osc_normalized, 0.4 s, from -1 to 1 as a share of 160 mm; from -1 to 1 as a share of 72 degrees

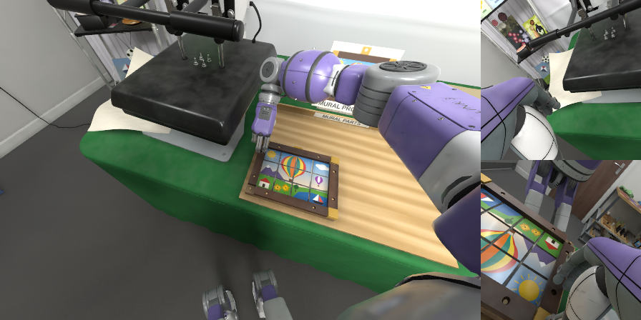R 492 -200 54, -3 2 -100, -82 57 4, 42, tips 14 18 125, 24 74 126, 6 74 125, -10 40 66. L 357 239 408, 0 0 -100, -100 0 0, 96, tips 15 12 123, 21 -106 124, 4 -106 125, -13 -107 122. Base. Head -16 57. Camera 158 -19 519, 52 -15 -84, -28 -96 0

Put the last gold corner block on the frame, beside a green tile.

[-0.036, -0.178, 0.050, 0.000, -0.004, -0.143, 0.16, 0.005, 0.013, 0.001, 0.000, 0.000, 0.000, 0.000, 0.000, 0.000, 0.000, 0.000, 0.000, 0.000, 0.000, 0.000, 0.000, 0.000, 0.000, -1.00, 0.000, 0.000, 0.000, 0.000, 0.000, 0.000, 0.000, 0.000, 0.000, 0.000, 0.000, 0.000, 0.000, 0.000, 0.000, 0.000, 0.000]
